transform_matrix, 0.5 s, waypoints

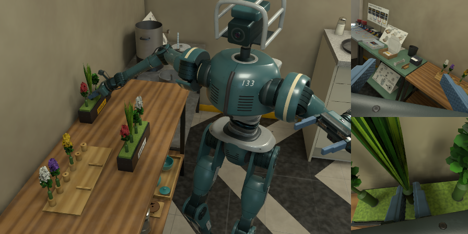R 61 -858 108, 41 -74 -53, -87 -49 -1, 14. L 298 339 470, 82 -56 -11, -56 -83 4, 110. Base. Camera 1187 451 1080, -69 -46 -56, -55 83 0
right matrix: 0.257 -0.873 0.414 0.061 -0.469 -0.487 -0.737 -0.858 0.845 -0.005 -0.535 0.108; gripper: 0.014
left matrix: 0.119 -0.562 0.818 0.298 -0.029 -0.826 -0.563 0.339 0.992 0.044 -0.115 0.470; gripper: 0.110
base: 0.000 0.000 0.000

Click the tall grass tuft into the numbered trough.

right matrix: 0.255 -0.873 0.415 0.061 -0.469 -0.487 -0.737 -0.858 0.846 -0.006 -0.534 0.108; gripper: 0.026
left matrix: 0.120 -0.562 0.818 0.298 -0.029 -0.826 -0.563 0.340 0.992 0.044 -0.115 0.470
